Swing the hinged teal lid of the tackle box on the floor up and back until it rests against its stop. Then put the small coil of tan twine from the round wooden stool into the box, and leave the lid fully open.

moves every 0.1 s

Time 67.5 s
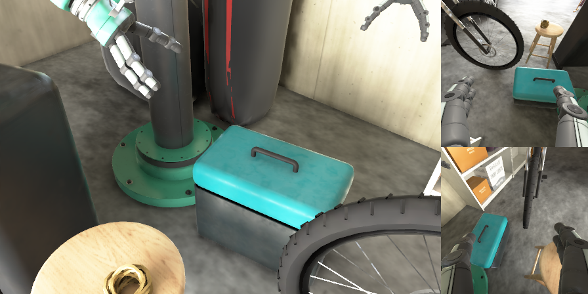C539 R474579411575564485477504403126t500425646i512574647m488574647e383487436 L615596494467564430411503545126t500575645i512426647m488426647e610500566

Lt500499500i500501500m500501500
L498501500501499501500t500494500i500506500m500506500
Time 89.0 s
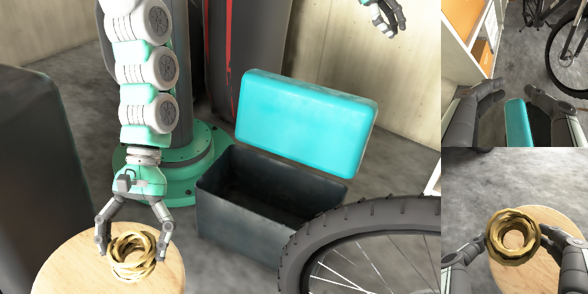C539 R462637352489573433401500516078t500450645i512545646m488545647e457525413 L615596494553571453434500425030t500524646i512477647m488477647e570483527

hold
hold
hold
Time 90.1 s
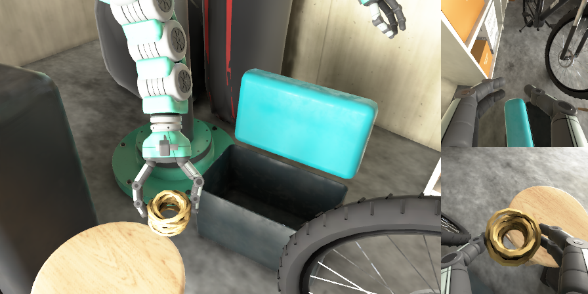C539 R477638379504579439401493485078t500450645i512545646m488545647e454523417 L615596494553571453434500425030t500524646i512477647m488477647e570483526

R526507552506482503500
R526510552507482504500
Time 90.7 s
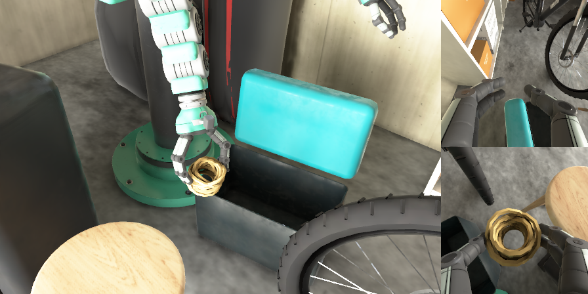C539 R493645411517587453414490449078t500450645i512545646m488545647e468526423 L615596494553571453434500425030t500524646i512477647m488477647e570483526

R525521549506483503500
R525522547506484504500
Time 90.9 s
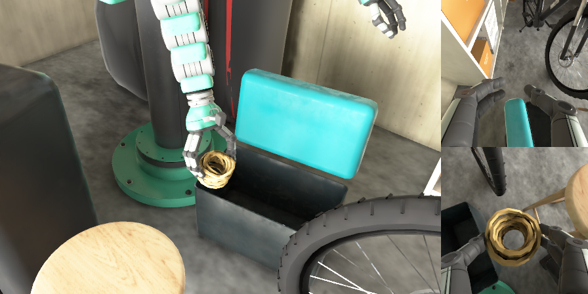C539 R499649421521589459421490439078t500450645i512545646m488545647e476529426 L615596494553571453434500425030t500524646i512477647m488477647e570483526

R525523545505484504500
R525525545505484503500
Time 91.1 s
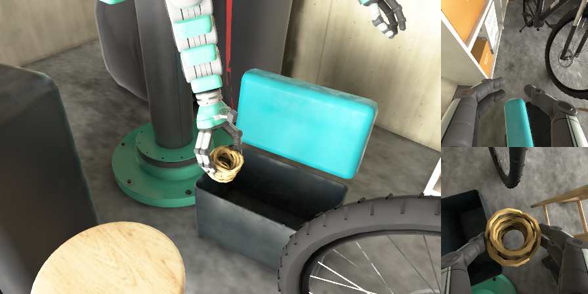C539 R504654431522591465429490430078t500450645i512545646m488545647e484532431 L615596494553571453434500425030t500524646i512477647m488477647e570483526

R523527546505484503500
R523528546506485503500
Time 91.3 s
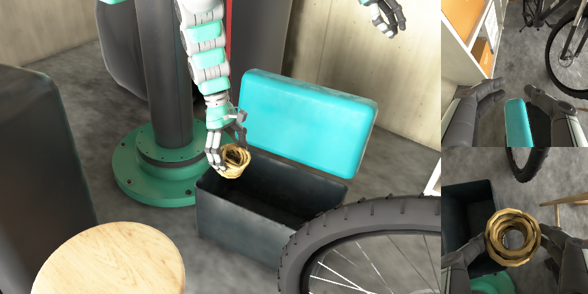C539 R509660440524593471438491422078t500450645i512545646m488545647e492537436 L615596494553571453434500425030t500524646i512477647m488477647e570483526

R524528545506485503500
R523529543505485503500
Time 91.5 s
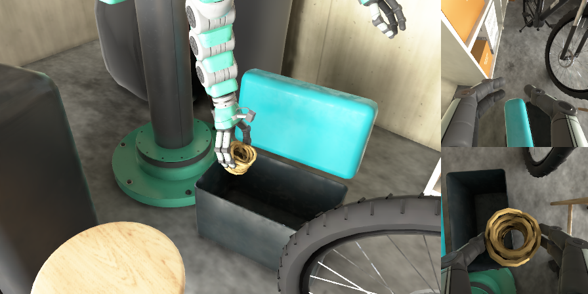C539 R514666450525594477447494416078t500450645i512545646m488545647e500541443 L615596494553571453434500425030t500524646i512477647m488477647e570483526

R521531540504486503500
R520533538504487502500
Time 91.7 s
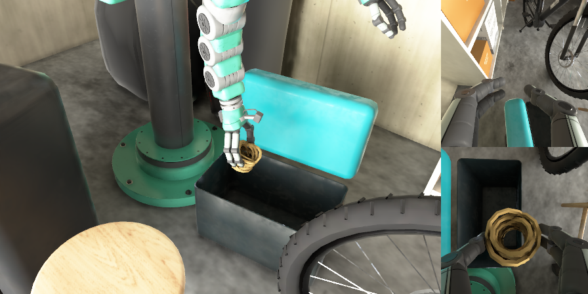C539 R519673458524595483456495410078t500450645i512545646m488545647e508546450 L615596494553571453434500425030t500524646i512477647m488477647e570483526

R517537531504489502500
R513541528504491502500
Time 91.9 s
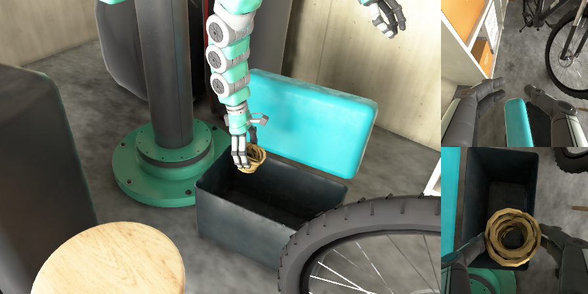C539 R522680465524596488463497407078t500450645i512545646m488545647e514553458 L615596494553571453434500425030t500524646i512477647m488477647e570483526

R511542520502493501500
R508544516502495501500
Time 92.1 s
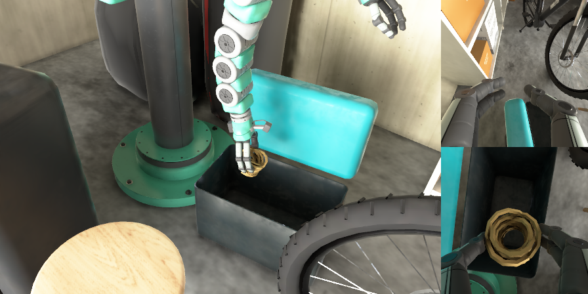C539 R525689470524597491468498405078t500450645i512545646m488545647e520561466 L615596494553571453434500425030t500524646i512477647m488477647e570483526

R506544511501497501500
R504544508501498500500
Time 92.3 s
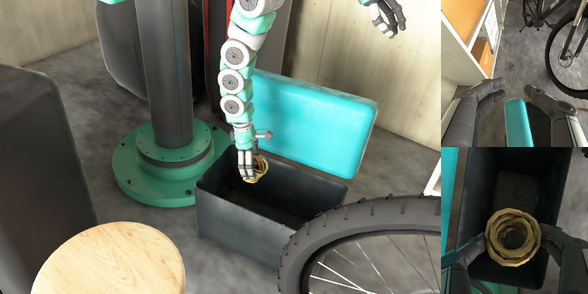C539 R526699472523597492471499404078t500450645i512545646m488545647e524569472 L615596494553571453434500425030t500524646i512477647m488477647e570484526

R503542505500498500500
R502539504
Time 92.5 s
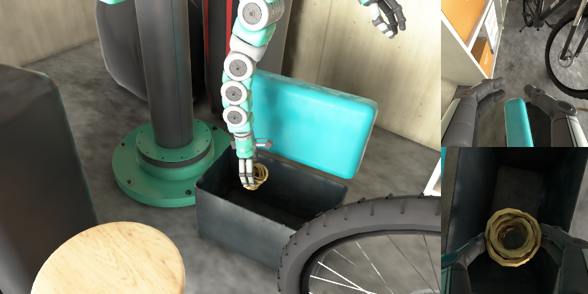C539 R527708474523597493472500404078t500450645i512545646m488545647e525578476 L615596494553571453434500425030t500524646i512477647m488477647e570484526

R501530503500499499500
R500519502
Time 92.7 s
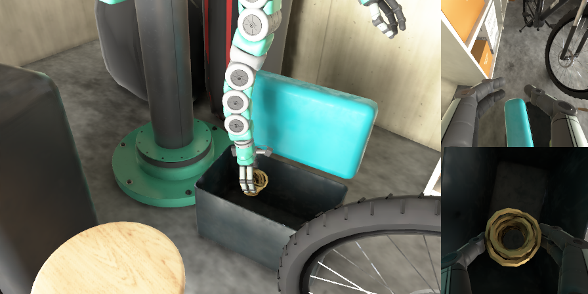C539 R527715474523597493473500404078t500450645i512545646m488545647e524585478 L615596494553571453434500425030t500524646i512477647m488477647e570484526

R500508500e497509497
R501502499e499502496
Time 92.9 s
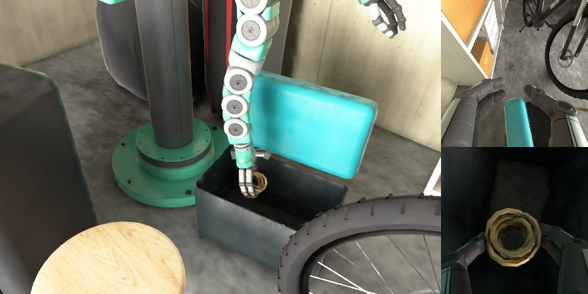C539 R527717475523597493473500404078t500450645i512545646m488545647e524588478 L615596494553571453434500425030t500524646i512477647m488477647e570484526

R501499499500500500500
hold
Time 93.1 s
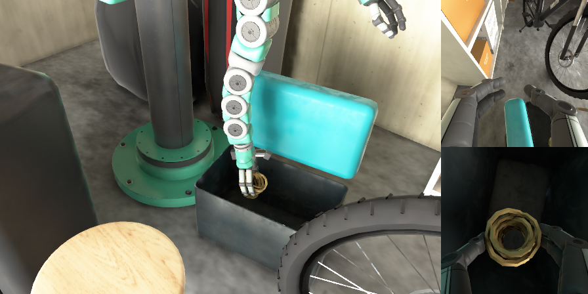C539 R527717475523597493473500404078t500450645i512545646m488545647e524588478 L615596494553571453434500425030t500524646i512477647m488477647e570484527

R500499500
hold
Rt500507500i500495500m500495500
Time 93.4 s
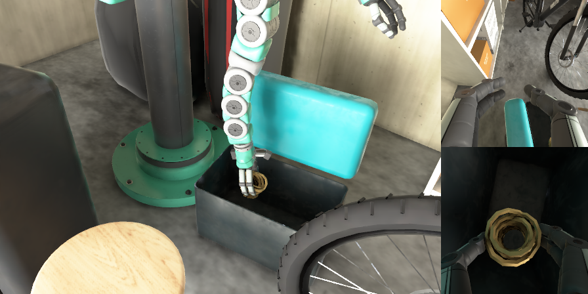C539 R527717475523597493473500404078t500450645i512545646m488545647e524588478 L615596494553571453434500425030t500524646i512477647m488477647e570483526

Rt500499500i500500501m500500501
R500499500i500501500m500501500
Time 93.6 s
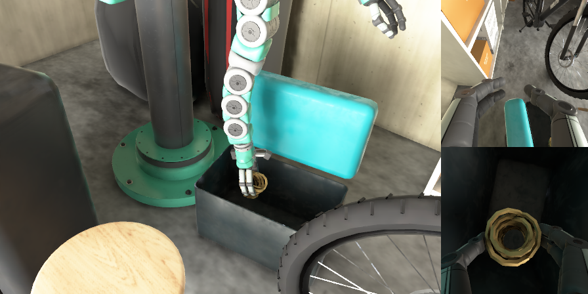C539 R527717475523597493473500404081t500449645i512546647m488546647e523588478 L615596494553571453434500425030t500524646i512477647m488477647e570483526

R500498500t500499500i500501500m500501500
R500498500t500498500i500502500m500502500
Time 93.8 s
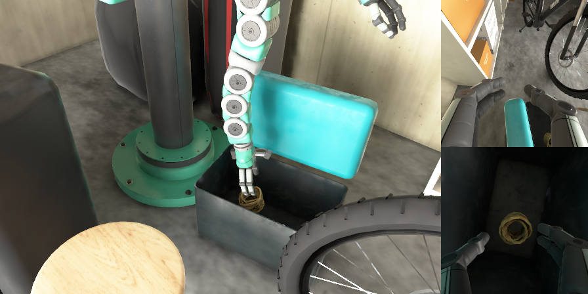C539 R527717475523597493473500404081t500448645i512546647m488546647e524587478 L615596494553571453434500425030t500524646i512477647m488477647e570484527

R500498500t500495500i500508500m500507500
R500496500t500490500i500513500m500512500
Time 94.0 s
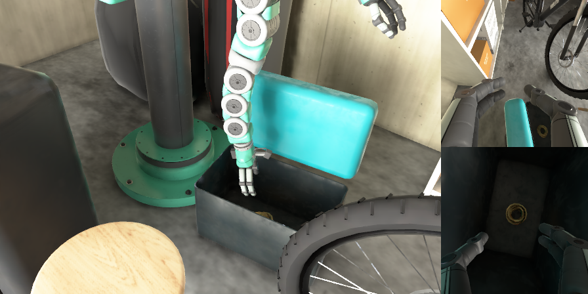C539 R527716475523597493473500404088t500445645i512551647m488550647e524587477 L615596494553571453434500425030t500524646i512477647m488477647e570484527

R500491500500500499500t500486500i500516500m500516500
R500480500499500498500i500515499m500515499
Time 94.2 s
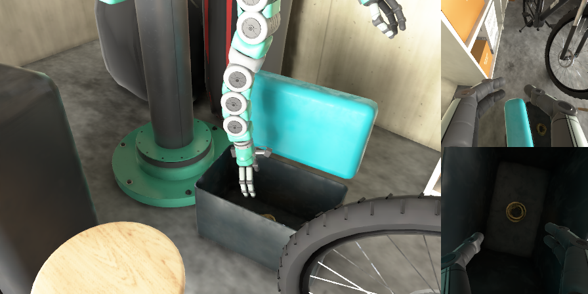C539 R528714474524597493473500404108t500436646i512561647m488561647e524585477 L615596494553571453434500425030t500524646i512477647m488477647e570484527

R500468499499500497500t500492500
R500459498499500495500t500495500i500505500
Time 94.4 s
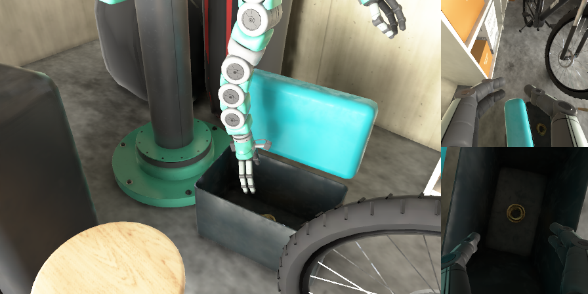C539 R528706474527596492473500404118t500432645i512567646m488566647e524580476 L615596494553571453434500425030t500524646i512477647m488477647e570483527

R502453494498500492500t500497500i500502500m500502500
R501452492497500489500t500499500
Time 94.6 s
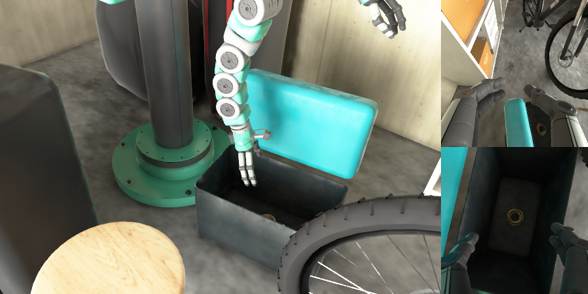C539 R528696473533594490473499404121t500430645i512568646m488568646e522572472 L615596494553571453434500425030t500524646i512477647m488477647e570484527

R504451489497500487500t500501500
R504454487497500486500
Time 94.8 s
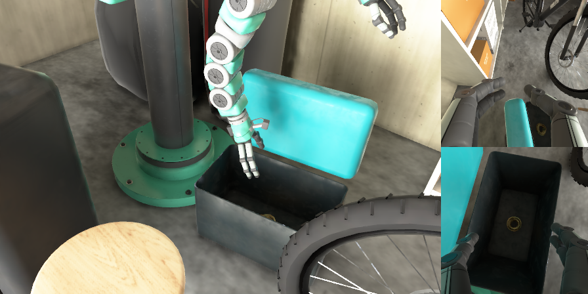C539 R529686471541590488473500404121t500430645i512568646m488568647e518565465 L615596494553571453434500425030t500524646i512477647m488477647e570483527

R505457487497500486500
R503465489497500488500
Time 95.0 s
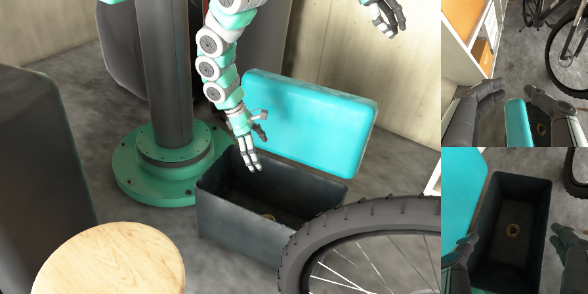C539 R530678468549586486473500404120t500431645i512568646m488568647e512561458 L615596494553571453434500425030t500524646i512477647m488477647e570483527

R503475492498500491500
R502486495499500494500
